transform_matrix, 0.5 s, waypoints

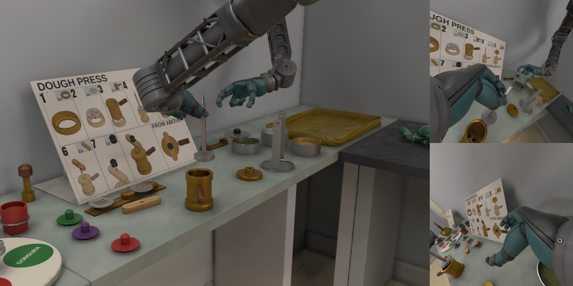R 88 -155 939, 56 70 -44, 78 -63 0, 80, tips 15 -1 124, 24 94 125, 7 94 125, -10 40 66. L 270 140 985, -81 -30 -50, -35 94 0, 4, tips 14 -36 124, 23 -55 126, 5 -55 125, -10 -43 56. Base. Camera 530 1165 1215, -27 -92 -28, -96 28 1
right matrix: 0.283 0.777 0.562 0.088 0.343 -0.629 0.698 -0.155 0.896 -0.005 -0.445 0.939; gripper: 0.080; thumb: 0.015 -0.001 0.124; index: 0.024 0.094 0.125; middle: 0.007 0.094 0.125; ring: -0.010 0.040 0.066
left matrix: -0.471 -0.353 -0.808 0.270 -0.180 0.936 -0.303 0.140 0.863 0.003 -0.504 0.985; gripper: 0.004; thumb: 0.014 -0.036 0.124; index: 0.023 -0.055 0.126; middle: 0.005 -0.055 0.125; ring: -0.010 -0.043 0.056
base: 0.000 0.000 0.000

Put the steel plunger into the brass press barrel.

right matrix: 0.283 0.777 0.562 0.088 0.343 -0.629 0.697 -0.155 0.896 -0.004 -0.445 0.940; index: 0.024 0.095 0.125; middle: 0.007 0.095 0.125
left matrix: -0.473 -0.344 -0.811 0.288 -0.175 0.939 -0.296 0.171 0.864 0.002 -0.504 0.980; gripper: 0.000; thumb: 0.019 -0.057 0.116; index: 0.021 -0.042 0.121; middle: 0.006 -0.046 0.120; ring: -0.010 -0.042 0.056
